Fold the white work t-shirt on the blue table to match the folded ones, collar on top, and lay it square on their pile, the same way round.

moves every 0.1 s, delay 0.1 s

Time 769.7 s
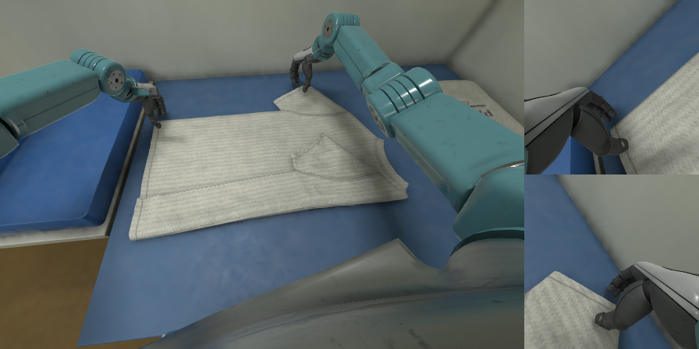C558 R536603413502600496455504589044t515517625i521577625m504577625e563555324 L422603371501600495512495401044t515483624i521424625m504424625e411539279 E480558

hold
hold
R500501500 L499501500
R500503500 L500502500
R500505500 L500505500
R500506500 L500506500
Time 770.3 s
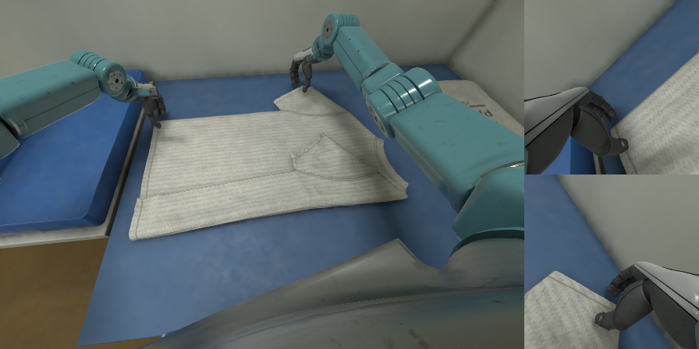C558 R536604413502600496455504589044t515517625i521577625m504577625e563555324 L422604371501600496512496401044t515483624i521424625m504424625e411539279 E480558

R500506500 L500507501
R500507500 L500507501
R500508500 L500507500
R500507500 L500506500
R500504500 L500505500
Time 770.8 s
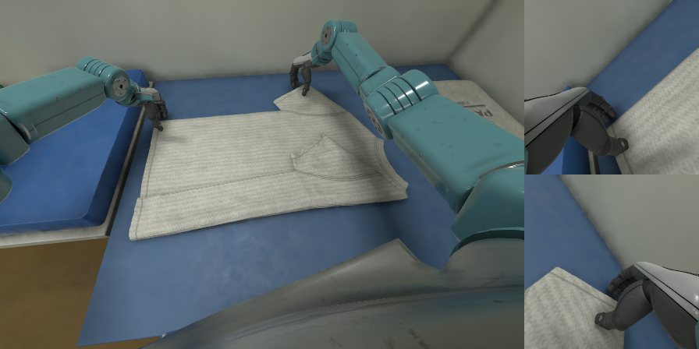C558 R536607413502600496455504589044t515517625i521577625m504577625e562556324 L422607371501600496512496401044t515483624i521424625m504424625e413541280 E480558

R500503500 L500503500
L500503500
hold
Lm500499500
hold
Rt500505500i500498500m500497500 Lt500497500i500502500m500502500
R501502499t500507500i500496500m500495500 L501503498t500494500i500504500m500505500
R502502498 L501503497
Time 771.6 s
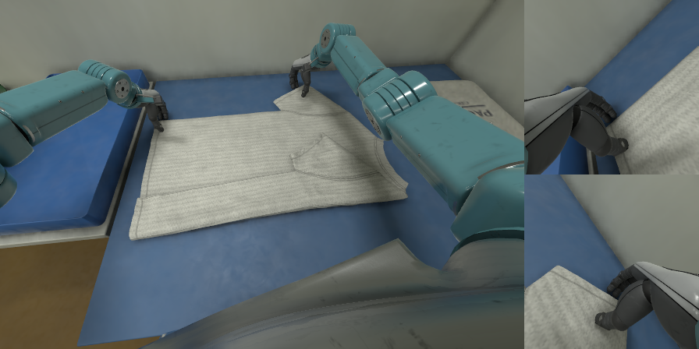C558 R536608413502600497455504589044t515518625i521576625m504576625e562556324 L422608372501600496512496401044t515483624i521425625m504424625e413542280 E480558

R502502497t500506500i500496500m500495500 L501503496t500495500i500504500m500505500
R502502497500500500500t500505500i500496500m500495500 L500503496500500500500t500496500i500505500m500505500
R502502497t500505500i500496500m500495500 L500503496t500496500m500505500e494495498
R502502497t500505500i500496500m500495500 L500503496t500496500i500505500m500505500
R502502498500500500500t500505500i500496500m500495500 L500503496t500496500i500505500m500505500
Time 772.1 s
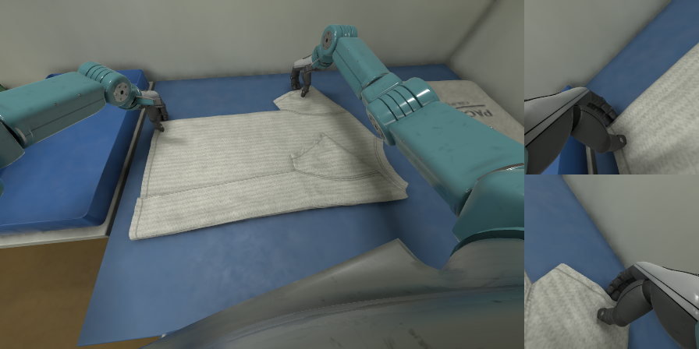C558 R536608412502600497455504589030t515525625i521571625m504569625e565559323 L422608371501600497512497401032t515477625i521428625m504431625e410540279 E480558

R501502497t500505500i500496500m500495500 L500503496t500496500m500505500
R501502497501500500500t500505500i500496500m500495500 L500503496500500500500t500496500i500505500m500505500
R502502498t500505500i500496500m500495500 L500503496t500496500i500505500m500505500
R502502498t500505500i500496500m500495500 L500503496t500496500i500505500m500505500
R502502497t500505500i500496500m500495500 L500503496500500500500t500497500i500505500m500505500
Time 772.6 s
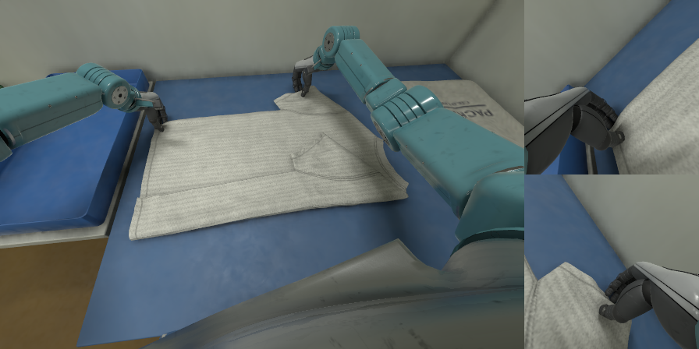C558 R537608410502600498455503589017t515532625i521566625m504562625e568562322 L422608369501600497512497401018t515470624i521434625m504439625e408539278 E480558

R502502497500500501500t500506500i500495500m500494500 L500503496t500497500i500505500m500505500
R501502497t500505500i500495500m500494500 L500503496t500497500i500505500m500505500
R501503497t500506500i500495500m500494500 L500503496t500497500i500506500m500505500
R502503498501500500500t500507499i500495500m500493499 L500503496500500500500t500497501i500506500m500506500
Rt500507499i500494500m500493499 Lt500496500i500507499m500506499
